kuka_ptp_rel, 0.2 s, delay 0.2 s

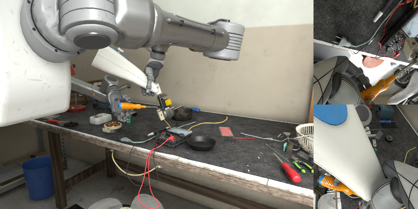R joints 76 39 -64 104 88 -80 32, 580 -18 222, -42 -19 -89, 56 72 -42, 3, tips 18 43 130, 25 65 133, 6 58 131, -11 66 129. L joints 55 48 -78 80 -35 68 -100, 521 35 166, -44 -88 20, 18 13 98, 22, tips 15 -29 133, 25 -66 135, 7 -68 134, -11 -68 131. Torso joints 674. Camera -220 -582 389, 82 53 -22, 54 -84 -1

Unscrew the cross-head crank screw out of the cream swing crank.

R: PTP_REL {A1 0.02, A2 -0.02, A3 0.01, A4 -0.05, A5 0.03, A6 -0.01, A7 -0.03}
R: GRIP(0.0)
L: PTP_REL {A1 -3.68, A2 0.87, A3 1.59, A4 6.36, A5 0.08, A6 -10.24, A7 3.95}
L: GRIP(6.5)
